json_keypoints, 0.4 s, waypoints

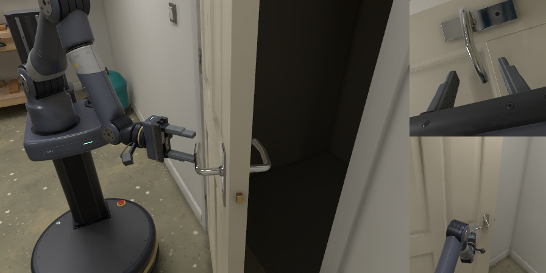R 566 322 1022, 76 65 -1, -1 -1 -100, 60. Camera 1143 110 1423, -78 34 -52, 42 91 -3
{"arm": {"points": [474.3, 244.0, 1023.1, 565.7, 322.3, 1062.1, 565.3, 321.8, 982.2]}}

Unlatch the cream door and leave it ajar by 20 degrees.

{"arm": {"points": [421.9, 199.4, 1023.1, 513.0, 278.0, 1062.1, 512.5, 277.6, 982.2]}}
